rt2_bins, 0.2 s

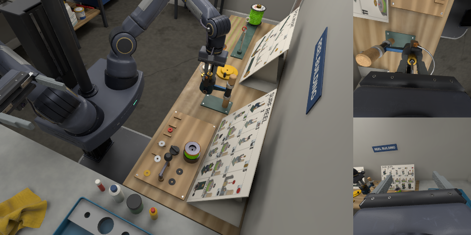R 215 -309 413, 99 13 -7, 13 -99 -2, 110. L 463 247 158, 0 0 -100, -100 -6 0, 24. Base. Camera 624 -494 802, -24 57 -79, 91 41 2

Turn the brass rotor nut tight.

0 128 128 128 128 128 128 0 128 128 128 128 128 128 166 128 128 128
